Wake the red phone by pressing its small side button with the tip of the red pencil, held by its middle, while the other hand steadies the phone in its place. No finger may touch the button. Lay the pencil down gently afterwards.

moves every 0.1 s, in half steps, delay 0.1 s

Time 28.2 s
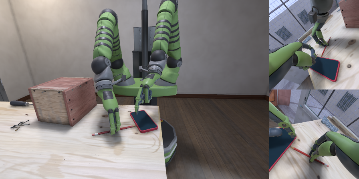C520 R477578358500600500530500405003t515530646i523547644m506548644e463468460 L511568381496597478542522588000t535409608i529381643m505470568e550451477

R498502500t500503500i499497498m500500499
R488502498t500507500i499497498m500500499
R476502496
R464500490
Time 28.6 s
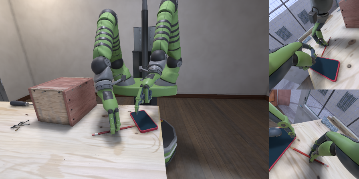C520 R476578358500600500530500405002t515530646i523546643m506547643e462468459 L511568381496597478542522588000t535409608i529381643m505470568e550451477

R460500488i499497499m500498499
R462500488
R470500492t500503500i500498500m500499500
Rt500501500i500499500m500500501
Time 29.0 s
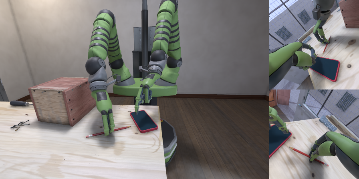C520 R471578356500600500530500405001t515531646i523546644m506547643e459470458 L511568381496597478542522588000t535409608i529381643m505470568e550451477

R490500500t500499500i500501500m500501500
Rt500498500i500502499m500502499
Rt500497500i500503499m500503499
Rt500497500i500503500m500503500
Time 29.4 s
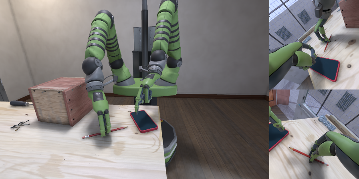C520 R469578355500600500530500405004t515529646i523548644m506549643e458470458 L511568381496597478542522588000t535409608i529381643m505470568e550451477

Rt500491500i500510500m500509500
Rt500489500i500510500m500509500
Rt500488500i500508500
Rt500491500m500503501
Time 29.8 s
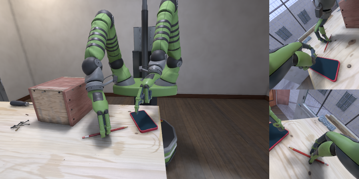C520 R469578355500600500530500405021t515522647i523557643m506558643e458470458 L511568381496597478542522588000t535409608i529381643m505470568e550451477

Rt500494500
R500498502
Rt500499500
hold
R502498502t500501500
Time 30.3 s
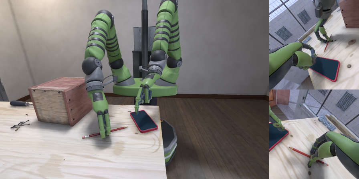C520 R469578356500600500530500405027t515517647i523559643m506560644e458470458 L511568381496597478542522588000t535409608i529381643m505470568e550451477

Rt500502500
Rt500502500
Rt500503500
hold
R500498502498500500500t500503500 L494504500
R502496504490498502500t501503500 L474514498
R502494506480494502500 L452530496
R502494510472492504500 L442546497
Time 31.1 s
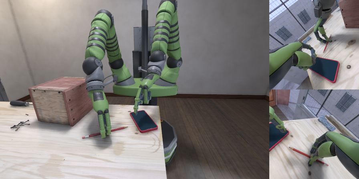C520 R469578356499600496531496405024t515520647i523559643m506560644e455469459 L508570380496597478542522588000t535409608i529381643m505470568e547453476

R502494514468492504500t500501500 L448556498500502500500
R504496514466492506500 L464554498
R504498514468492506500 L482546500
R502500510472492504500 L492534502
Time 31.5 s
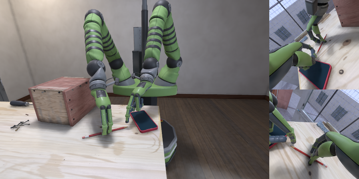C520 R469577356496598478536481409023t515521647i523559643m506560644e438468462 L501579380496597478543522588000t535409608i529381643m505470568e539458472

R502500508478494502500t500499500e408532503 L498524502
R502500504486496500500 L500516502
R502502502492498500500 L500512500
Rt500498500
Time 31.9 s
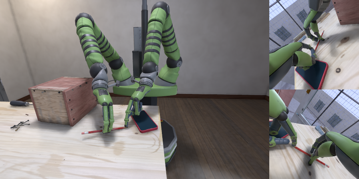C520 R470576357496595469538473412024t515521647i523559643m506560644e427472463 L500582380496597477543522588000t535409608i529380643m505470568e537460470

L502508502i501501501
Li501502501
hold
Li501504501
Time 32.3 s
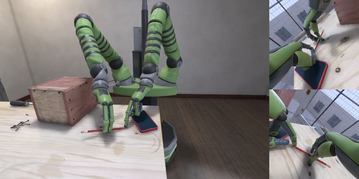C520 R470576357496595468539472412025t515520647i523559643m506560644e426472463 L500582380495597476543523587000t535409608i530379643m505470568e537460469

hold
hold
Rt499499500 Li500504502
Rt500502500i500498500m500497500 Li500505502
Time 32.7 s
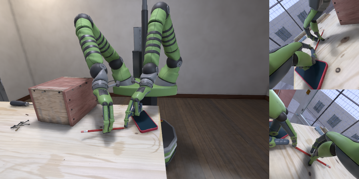C520 R470576357496595468539472412025t515520647i523559643m506560644e426472463 L500582380495597476542524587000t535409608i530379643m505470568e537460469

R500502502t500505500i500496500m500495500
R498500502i500496500m500494500
R500500500t500505500i500496500m500494500 Li500505502
R500502500t500505500i500496501m500494500 Li500505502
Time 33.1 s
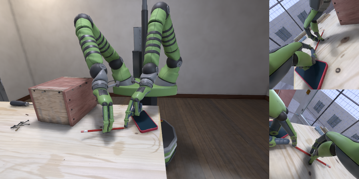C520 R469577357496595468539472412015t515524647i523555644m506553644e426472463 L500582380495597476542524587000t535409608i530380643m505470568e537460469

Rt500505500i500496501m500494500 Li500506502
R502504502t500505500i500495500m500494500
Rt500505499i500494499m500495499
Rt500499500i500494499m500500499
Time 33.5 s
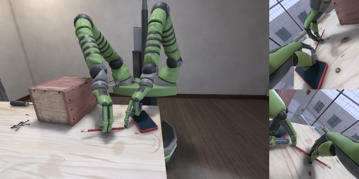C520 R469577357496595468539472412006t514527646i523550644m506548645e426472463 L500582380495597476543524587000t535409608i530382644m505470568e537460469

Rt501503500i499498499m500498498
Rt501507500i498496497m500496498 L502504502
Rt501512500i498494497m500495498 L502502502
L502496502i499503501
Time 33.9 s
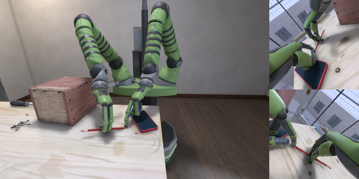C520 R469577357496595468539472412005t514528646i523549643m506547644e426472463 L500582380495597476543524587000t535409608i530382644m505470568e537460469

L510474504502498498500
R500500500 L522452510i499502501
R500488500m499495498 L548444522496494502500i500499500
R500474500 L576454533490490506500i500497499
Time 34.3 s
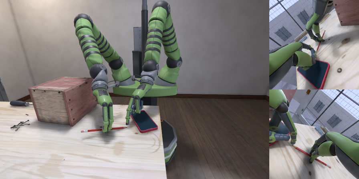C520 R469577357496595469539473412004t514529646i523548644m506548644e426472463 L503577381496597476542523588000t535409608i529384645m505470568e540456473

R510468502500504500500 L588486537486486508500i500497499
R520470506500508500500 L584514537486486508500
R528486508 L562534525e496506490
R528502510 L538538516e486514480
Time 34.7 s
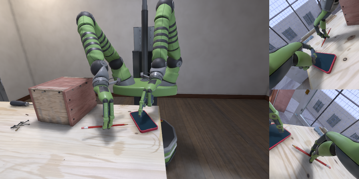C520 R472573357495595469536472411004t514529647i523548644m506548644e431469465 L516577386493595469534531589000t535409608i529381644m505470568e545453476

R522508508 L518534508e482518478
L508528506e486516480
L502522506e488514484
L502518504e490512486
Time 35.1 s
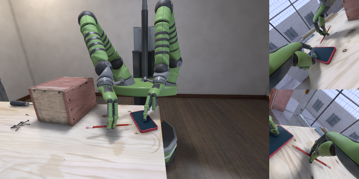C520 R474574358495595469536473411004t514529647i523548644m506548644e432469464 L518582387493595469534532589000t535409608i529381644m505470568e543456473

R500498502 L502514504e492510488
L502512504e492508490
Le494506492
L500508502i500504501
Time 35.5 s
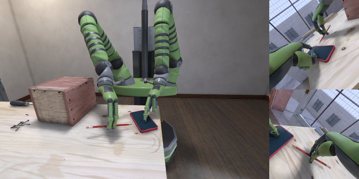C520 R474574358495595469536473411004t514529647i523548644m506548644e432469464 L518583387493594467534533588000t535409608i529378642m505470568e542457472

hold
Li500505502
hold
Li501506503
R504500502 Li500507503
R510504506
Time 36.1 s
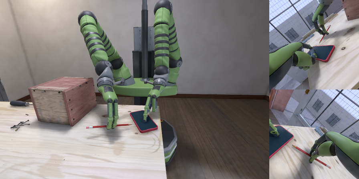C520 R474574358495595469536473411004t514529647i523548644m506548644e432469464 L518583387492594467533534588000t535409608i530378643m505470568e542457471

R516508508 Li500508503
R520510510
R520510508 Li500508503
R516506508 Li500508503
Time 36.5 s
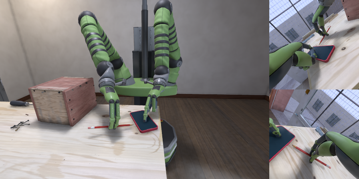C520 R476575359495595469535472411004t514529647i523548644m506548644e433469463 L518583387492594467533534588000t535409608i530379643m505470568e542457471

R512504506 Li500509503
R510500506
R508500504
Li500509503
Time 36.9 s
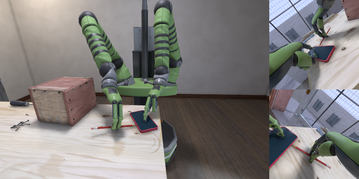C520 R478576360495595469535472411004t514529647i523548644m506548644e434469463 L518583387492594466533534588000t535409608i530380643m505470568e542457471

R504498502
R504498502
Li500509503
hold
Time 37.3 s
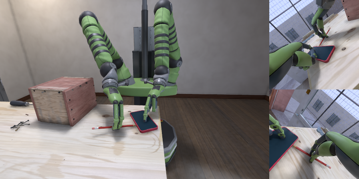C520 R479576360495595469535472411004t514529647i523548644m506548644e434469463 L518583387492594466533534588000t535409608i530380643m505470568e541457471

Li500510503
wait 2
R494498500
R486496496502500500500
R478496494508502502500 L500502502
R476498490516502504500 L500498502
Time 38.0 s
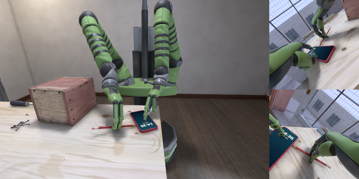C520 R478576359495595469536473410004t514529647i523548644m506548644e434469463 L518583387492594466533534588000t535409608i530381643m505470568e542457472

R480502492522504504500 L500494500
R486500492522502504500 L500494500
R490500492522502504500 L500494500
R490496490522502504500e656496497 L500490502
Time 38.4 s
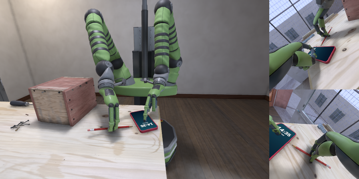C520 R474577359493598481535484408004t514529647i523548644m506548644e449466463 L518582386493594467533533588000t535409608i530384645m505470568e542456472

R492494490526504506500e674512490 L500480502i500505501
R492492490526504508500 L502466502i500503501
R492496492524504508500 L502448504i500501500
R492500496518504506500 L504434508i500494498
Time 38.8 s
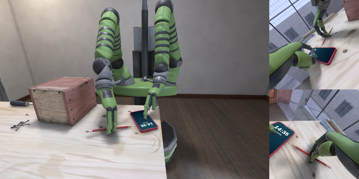C520 R473577357491599495534498406004t514529647i523548644m506548644e473468461 L518579386493595468534532589000t535409608i530389646m505470568e545453475

R494504500512504504500 L510424516i500493498
R496504500 L514426520
L514446516
L508470510
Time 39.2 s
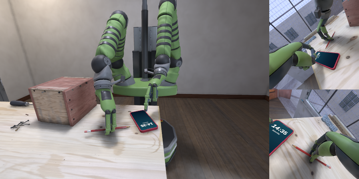C520 R472578357489599502532506405004t514529647i523548644m506548644e478471460 L520568388493595469534532589000t535409608i530382644m505470568e552447484

hold
hold
hold
hold
hold
